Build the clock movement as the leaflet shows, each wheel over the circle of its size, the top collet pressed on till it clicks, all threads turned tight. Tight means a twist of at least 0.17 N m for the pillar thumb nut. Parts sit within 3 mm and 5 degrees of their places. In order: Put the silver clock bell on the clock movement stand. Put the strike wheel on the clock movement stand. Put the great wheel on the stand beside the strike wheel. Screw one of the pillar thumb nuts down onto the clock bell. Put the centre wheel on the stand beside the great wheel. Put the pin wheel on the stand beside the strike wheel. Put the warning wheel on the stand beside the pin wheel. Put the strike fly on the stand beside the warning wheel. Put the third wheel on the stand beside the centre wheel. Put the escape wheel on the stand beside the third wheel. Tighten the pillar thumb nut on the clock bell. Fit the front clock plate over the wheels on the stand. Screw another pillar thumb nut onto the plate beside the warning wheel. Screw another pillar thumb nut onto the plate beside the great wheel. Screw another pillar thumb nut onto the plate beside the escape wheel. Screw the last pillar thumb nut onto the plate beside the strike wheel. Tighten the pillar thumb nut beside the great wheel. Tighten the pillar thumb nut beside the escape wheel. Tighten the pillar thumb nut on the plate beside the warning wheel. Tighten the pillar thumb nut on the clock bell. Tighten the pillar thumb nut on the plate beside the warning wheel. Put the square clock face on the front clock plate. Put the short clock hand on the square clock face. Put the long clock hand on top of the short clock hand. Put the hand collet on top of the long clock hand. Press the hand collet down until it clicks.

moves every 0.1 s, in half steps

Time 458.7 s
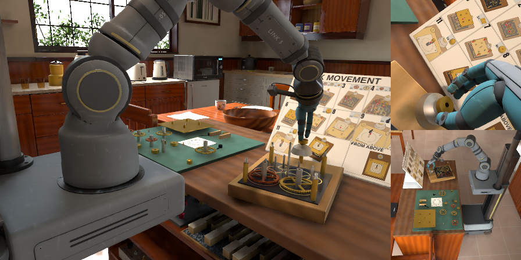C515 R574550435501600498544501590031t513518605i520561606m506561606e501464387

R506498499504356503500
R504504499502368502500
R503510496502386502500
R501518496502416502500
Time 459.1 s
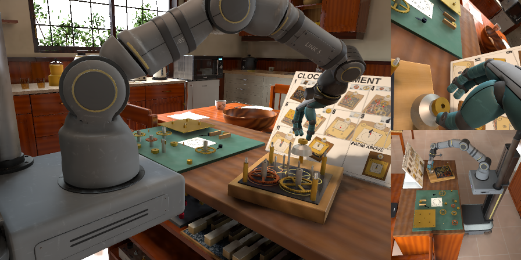C515 R575550435500600500472500596031t513518605i520561606m506561606e514481387

R499524496500446502500
R498520498500472500500
hold
hold
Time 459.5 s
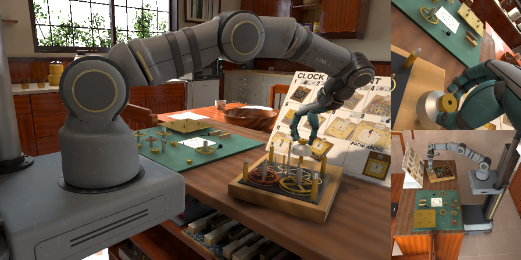C515 R574553435500600500450500587031t513518605i520561606m506561606e518491388

R500502500
hold
hold
R500498500500502500500t500505500i500495500m500495500
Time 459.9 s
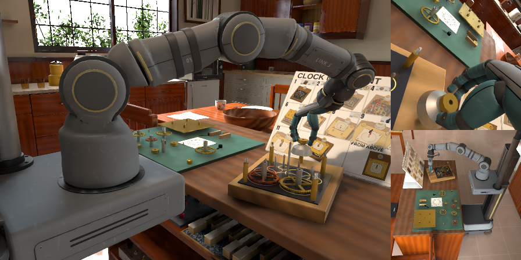C515 R574553435500600500450500586031t513518605i520561606m506561606e518491388

Rt500506500i500494500m500494500
Ri500494500m500494500
R500500500500506500500t500505500i500494500m500494500
R500500500500524500500t500500499i500494500m500494500
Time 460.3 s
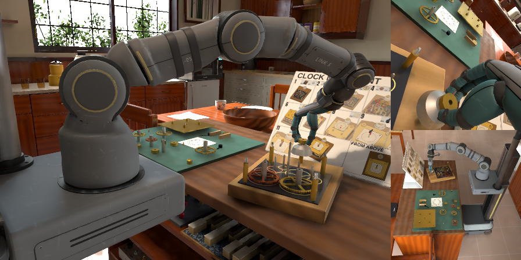C515 R574553435500600500451500587020t513522605i520555606m506554606e518490388

R500500500500546500500t500499500i500499500m500494500
R500500500500572500500t501506499i499497499m500498499
R500500498500590500500t501514497i499495498m499497498
R498498498500602500500t502520494i499492497m499495496
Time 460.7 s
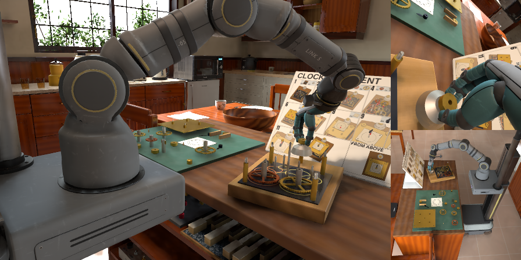C515 R575554435500600500480500598018t512522605i520553606m506552606e514479386

R498498500500606500500t503514496i499494498m499496497
R498498500500608500500t504514496i499493498m500495498
R498498502500608500500t505516496m500494498
R498498502500608500500t505518495i499492498
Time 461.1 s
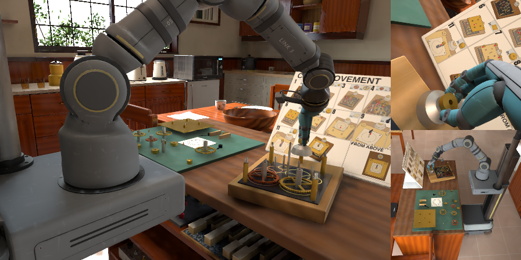C515 R575554435500600500545500590016t511524604i520553606m505552605e504467386

R498498502500608500500i498491497m500494497
R498500502500608500500m500493497
R497502504500608500500e417498615
R497502504500608500500
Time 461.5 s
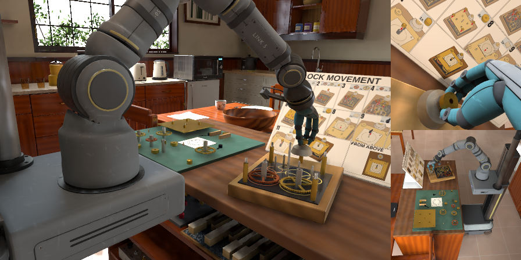C515 R574554434499600500587501549016t511525604i520554606m506552605e494463395

R499500504498608500500
R499498504498608498500
R501496506497608495500
R501494508497608495500
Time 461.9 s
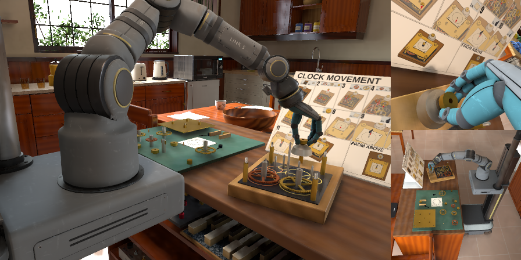C515 R574554434499600501600501493016t512524605i520554606m506552605e479473419

R501494508497610495500
R501496508496610497500
R501496508496610497500
R501498506496608499500t506517494
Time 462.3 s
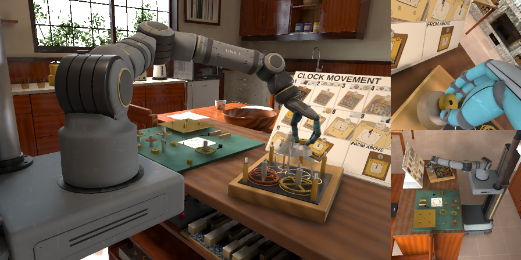C515 R574554435500600501578501438016t510524605i520553605m506552605e476493431

R501498506496606499500
R501498504498596500500
R501498504498582500500
R501498504498556500500t508517495
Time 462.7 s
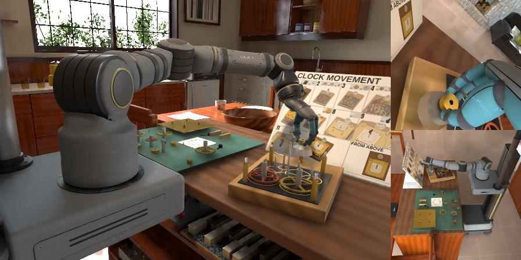C515 R574554435500600501537500407016t510524604i520553605m506553605e488502428

hold
hold
hold
hold
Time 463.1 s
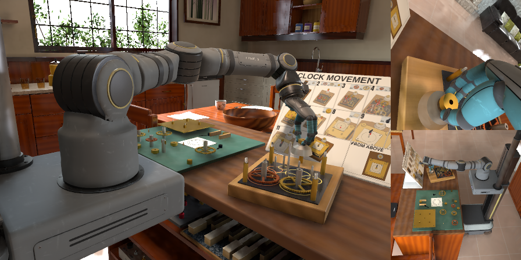C515 R574554435501600500529500404016t511524604i520553606m506553605e493504426

hold
R502500500500500500500
Rt509517495
hold
hold
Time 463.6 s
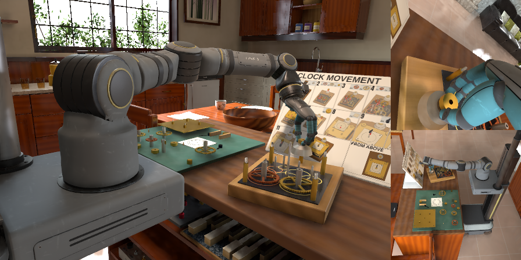C515 R574554435501600501528500404016t512524604i520553606m506552605e492504426

R504498503498498502500t504511497i499494498m499496498
R505496505498496502500t500502500i500499500m500499500
R505488505498492502500t499499500i500501500m500501500
R503480505498484502500t500499500i500501500m501502500
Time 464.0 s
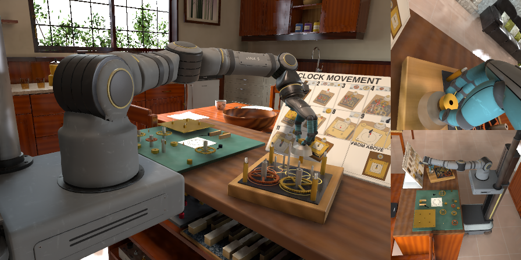C515 R574553435500600500529500404019t511523605i520554606m505554606e493503426

R501476504498460502500t501498500i500502500m500502500
R500478502498434500500t501498500i500503500m500501499
R498486502500402500500t501495500i500506500m500506499
R498492500500380500500
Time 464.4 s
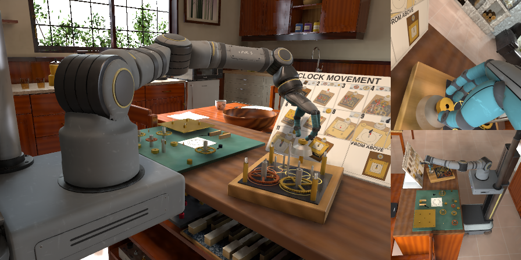C515 R575550436500600500556500417025t512520605i520558606m505557605e484498429

R496498497500364500500m500505500
R497502495498358500500e455374459
R497506493498356498500t501500500
R499506494498358498500
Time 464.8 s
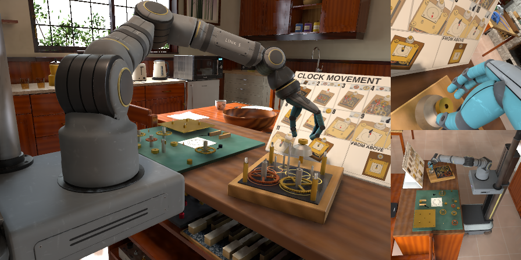C515 R574550435498600501597502477032t512517605i520561606m505562605e475480425

R501502496500364498500
R502492500501370496500
R504484503501370494500
R506480503503364494500e592486364
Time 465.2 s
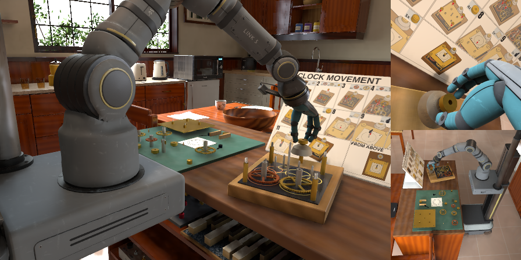C515 R573552435498600499588502547032t513517605i520561606m505562605e490462400

R506484503505358497500
R508488501506354499500
R506494499506354501500
R505498497504354501500
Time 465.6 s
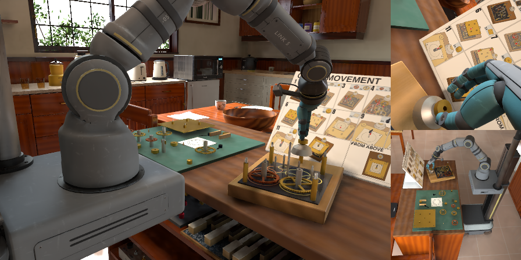C515 R574550436501600498539501592032t513517605i520561606m505562605e503467387

R503504494502364502500
R501510492502380502500
R501518492502410502500
R501524494500442500500
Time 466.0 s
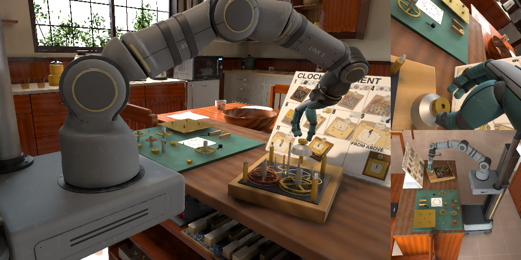C515 R574551436501600500462500593032t513517605i520561606m505562605e516484387

R499522496500468500500
hold
hold
R500502500
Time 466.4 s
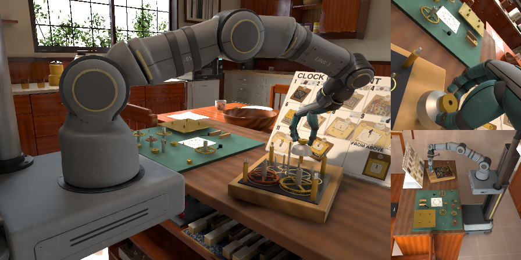C515 R574553435501600501450500586032t513517605i520561606m505562605e518490388

hold
hold
Rt500504500i500495500m500497500
R500498500500502500500t500506500i500494500m500495500
Ri500493500m500495500
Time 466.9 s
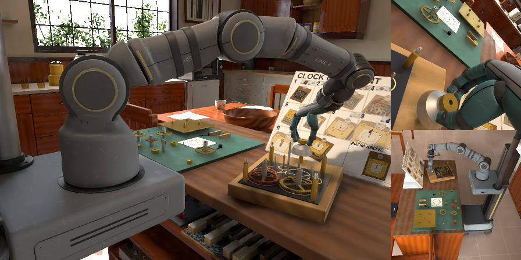C515 R574554435501600500450500586026t513520605i520558606m505559605e518490388

R500498500500506500500t500505500i500493500m500495500
R500500500500524500500t500500499i500493500m500495500
R500500500500546500500i500498499m500495500
R500500500500572500500m500495500
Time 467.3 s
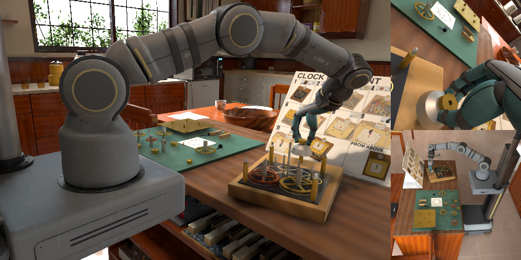C515 R574554435501600500459500591020t513521605i520553606m505553605e517486388

R502498498500590500500t500501500m500495500
R500498498500602500500t501500500m500495500
R500498498500606500500t501506499i499497499m500498498e437418503
R498500498500608500500t502513497i499494498m500496497
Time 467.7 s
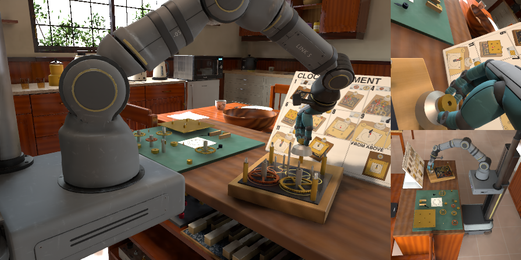C515 R575554436501600500509500600020t512520604i520553605m505550606e509472386

R498500498500610500500t503518495i499492498m499494496
R498498500500610500500
R498498500500608500500i499492498m499492497
R498500502498608500500t504515496
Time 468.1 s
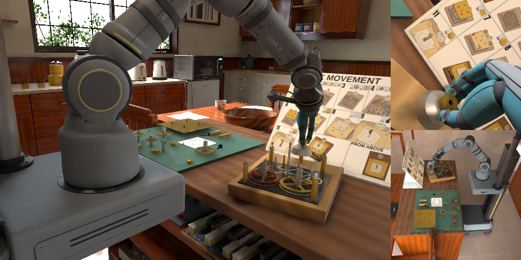C515 R575554435500600500563500577016t511523604i520552605m505551605e499464390

R498502502498608500500
R498502502500608500500
R499500504500608498500
R499498504498608498500
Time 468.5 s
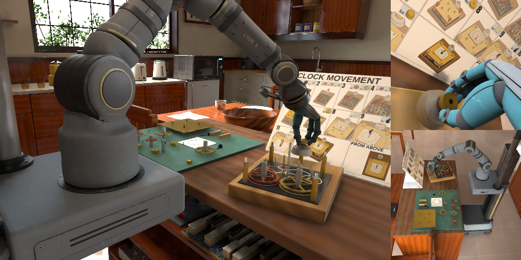C515 R575554434499600500596501529016t512523604i520552605m505551605e487466407

R499496506496608497500i498490497e406626648
R501494508496608497500
R501494508497608495500
R501496508496608497500
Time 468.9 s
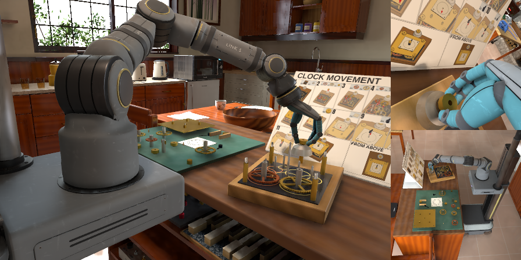C515 R575554434499600501596501471016t512522604i520551605m505550605e475484427

R499498508496610497500
R499498508496610499500
R499498506496608499500
R501498506498596500500
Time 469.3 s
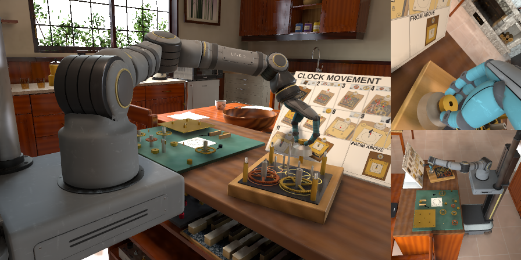C515 R575554434499600500568501427017t510522604i520551605m504551606e482499430

R501498506498582500500
R501498506498554500500t507516496i499492497
hold
hold
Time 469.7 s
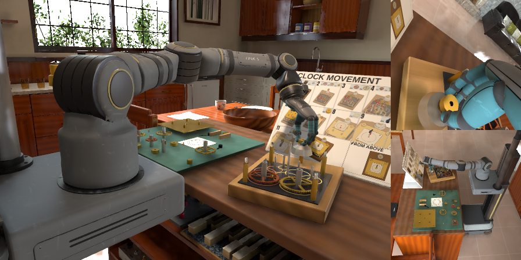C515 R575554435500600500531500405016t509523604i520552605m504552606e493504426

R501498504500504502500
Rt508515496
hold
hold
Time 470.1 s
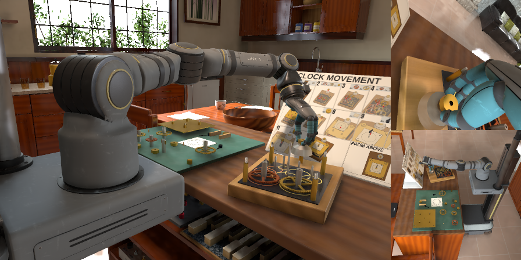C515 R574554435500600500529500404017t510523604i520552605m504552606e494504425

R502500500500500500500
hold
hold
hold
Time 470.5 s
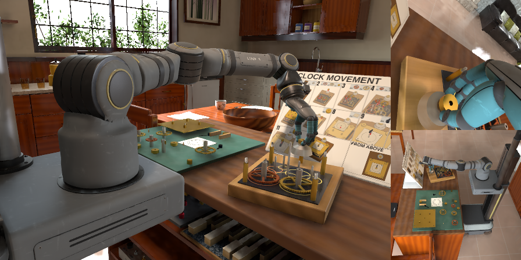C515 R574554434500600500528500404016t511522604i520552605m504551606e494504425

R503498505t507514496m500493496
R503496507498496500500t503506499i499496499m500497499
R503488507498490500500t499500500i500501500m500501500
R503480507498482500500t500499500i500501500m500501500
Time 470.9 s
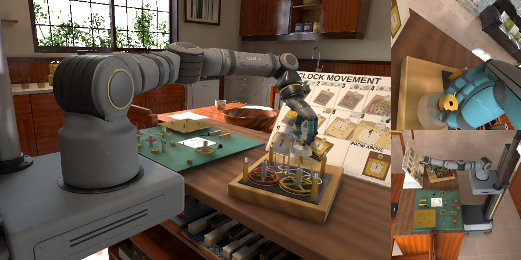C515 R574554434500600500528500404018t511522604i520552605m504552606e493504426

R501476504500460502500t500498500i500502500m500501500
R499478504500434502500t501498500i500502500m500501499
R497486504500402502500t500496500i500504500m500502499
R498492502498378500500t501496500i500507500m500508499
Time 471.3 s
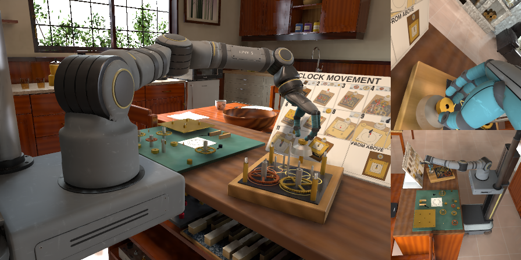C515 R575550436499600501556501417023t511519604i520555605m504554605e485498429

R498498498498364498500t501498500m501507500e416402496
R499500496498358498500t502499500
R499504494498358498500
R497506493498358500500t501500500
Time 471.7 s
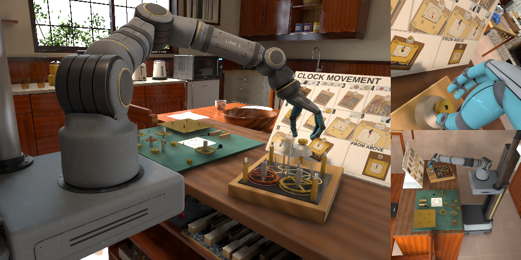C515 R575550436499600500595501468031t512517604i520561605m505561605e475480425

R498502498500360498500
R500494502500362498500
R503484505503362496500
R506480503503358494500e594488366
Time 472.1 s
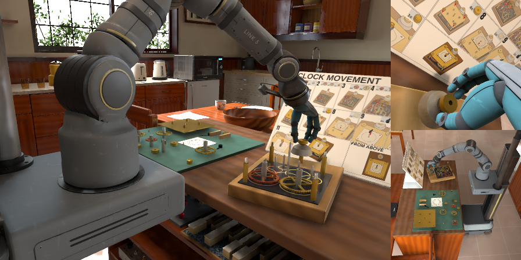C515 R573552435498600498587503550032t512517604i520561605m505561605e490463400

R506482501505356497500
R506488501506354499500
R506494499506354501500
R505498495504354501500
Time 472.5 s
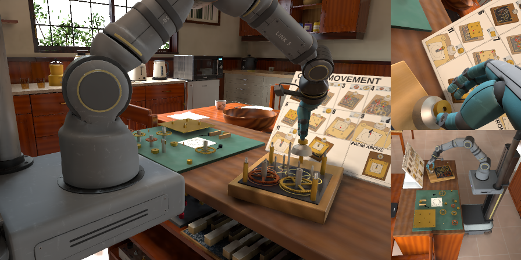C515 R574550436501600498526502597032t512517604i520561605m505561605e504468388

R503504492502366500500
R501510492502384502500
R499518494502416502500
R499524494500448502500
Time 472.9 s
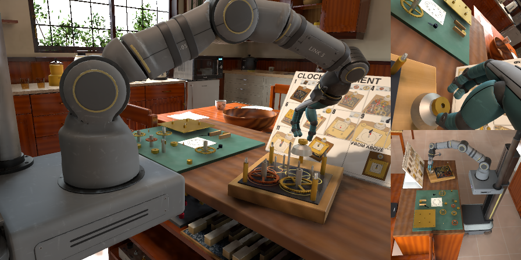C515 R575551436501600500460501592032t512517604i520561605m505561605e516484388

R499522496500474500500
R500514498500488500500
hold
R500502500
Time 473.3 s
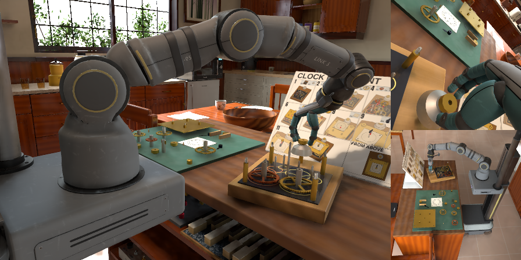C515 R574554435501600500450500586032t512517604i520561605m505561605e518490389

hold
hold
R500498500500502500500t500504500i500495500m500495500
Rt500505500
Ri500495500m500495500
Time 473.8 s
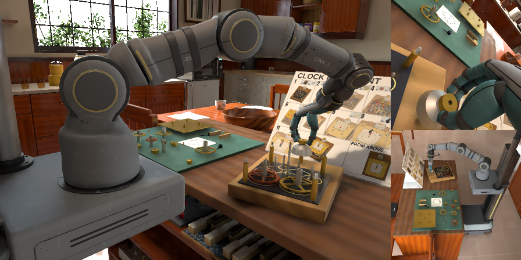C515 R574554435501600500450500587026t512520604i520558606m505558606e518490389

R500500500500506500500t500504500i500494500m500494500
R500500500500524500500t500504500i500495500m500495500
R500500500500546500500t500499500i500494500m500494500
R500498500500572500500i500500499m500494500
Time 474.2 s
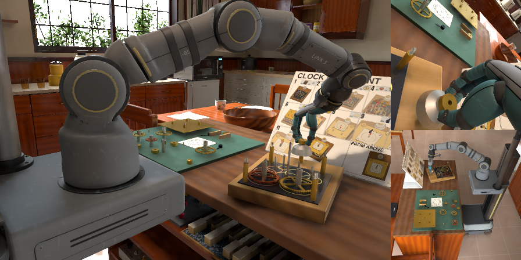C515 R574554435501600500463500593019t512521605i520553606m505552606e516486388

R500500500500590500500t501501500i500498500m500499500
R500500498500602500500t502509498i499496499m500498498e442410498
R498500498500606500500t502516496i499492498m500496497
R498498498500608500500t503520494i499491497m500493496
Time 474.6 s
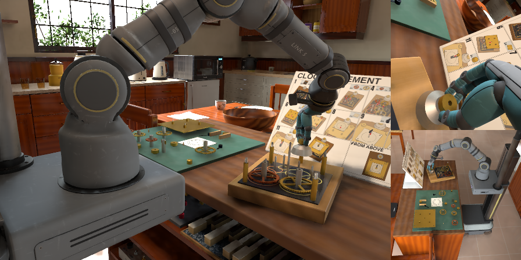C515 R575554435501600500516500599017t511522604i520552606m505551605e508472387

R498498500500608500500
R498498500500610500500t505518495m499493497
R498498500500610500500
R498500502498608500500i498491497m499492497
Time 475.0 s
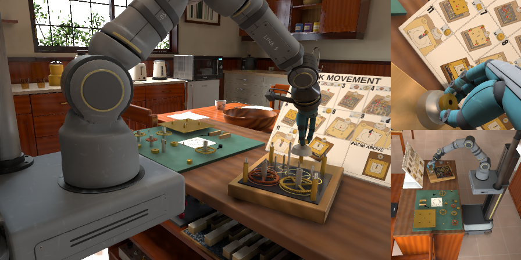C515 R575554435500600499563501577016t510523604i521552606m505551605e499464391

R498502502498608500500
R498502502500608500500
R498500502500608500500
R499498504498608498500
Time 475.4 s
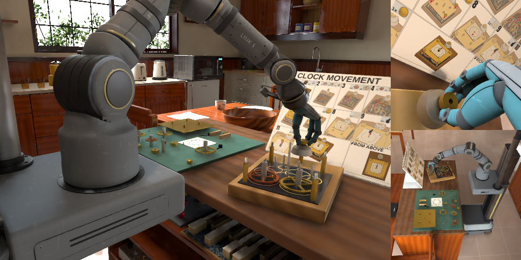C515 R575554434498600500598502522016t512524604i521553606m505551605e486466408

R499496506498608498500e411624643
R499494508497608495500
R499494508496608497500
R501496508496610497500
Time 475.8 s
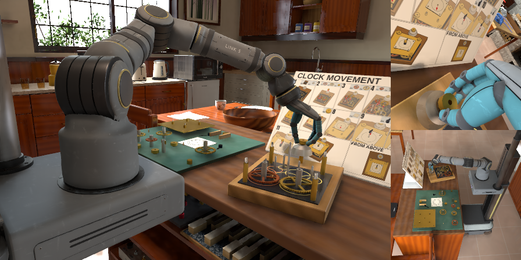C515 R574554434498600500593502464016t511523604i520552606m505551605e475484427

R501498508496610497500
R501498506496610497500
R499498506498606500500
R501498506498596500500t507517495
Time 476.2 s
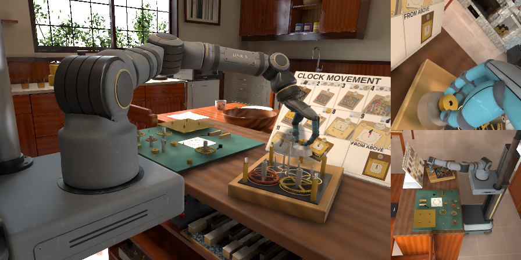C515 R574554435499600501557501418016t509523604i520552606m505552606e482499430

R501498506498582500500
R501498506498556500500
hold
R501498504
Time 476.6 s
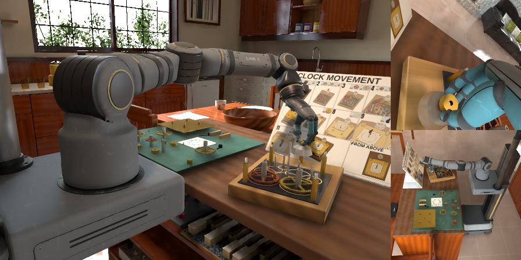C515 R574554435500600500530500404016t510523604i520552606m505552606e493504426

Rt509517495i498490496m500491496
hold
hold
R502500500500500500500
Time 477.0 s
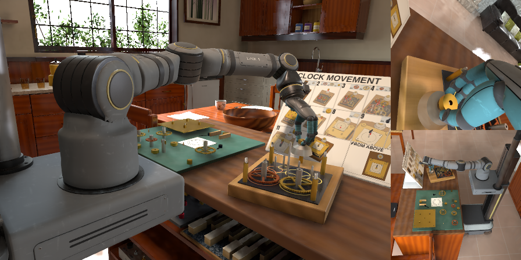C515 R574554435500600500529501404016t511523604i520552605m505552606e493504426

hold
hold
hold
R503498505500498502500t506515496i498490497m500493497
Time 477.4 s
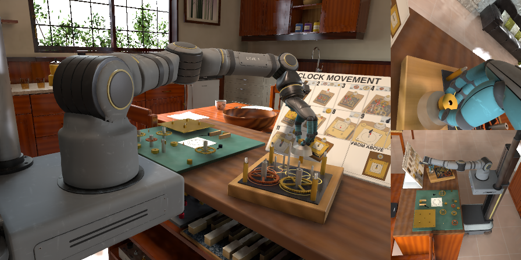C515 R574554434500600501528501404016t512523604i520552605m505551605e493504426

R503496507500496502500t503507499i499496499m500497499
R503488507500492502500t500499500i500501500m500501500
R503480507498484502500
R501476506498460500500t500498500i500501500m500501500
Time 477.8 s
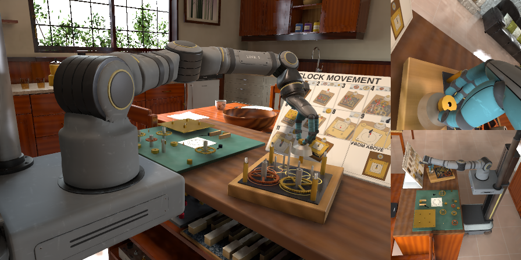C515 R575552435499600501532501405021t512521605i520554606m505554606e493503426

R499478504498434500500t500498500i500502500m500501499
R497484504500402500500t500496500i500504500m500502499
R498492500500378500500t501496500i500507500m500508499
R499498496498364500500m500507500e418402494
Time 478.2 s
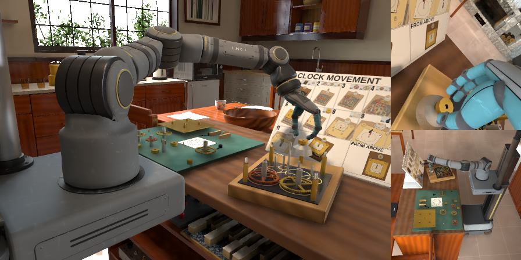C515 R575550436499600501575502434028t512518605i520559606m505558605e480495430

R499502496498358500500t501499500
R499504494498356500500
R499506496498356500500m501500500
R499502496500360498500
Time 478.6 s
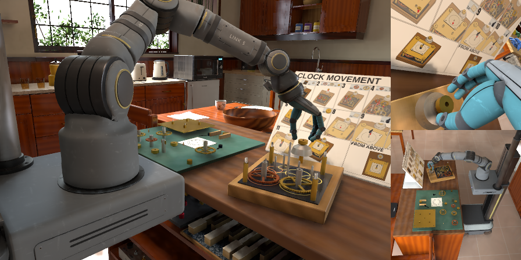C515 R574552435496600499600504506032t512517605i520561606m505561605e478474420

R500494500502362498500
R504484503503362496500
R508480503503360496500e593488374
R508482503505356497500e588522412
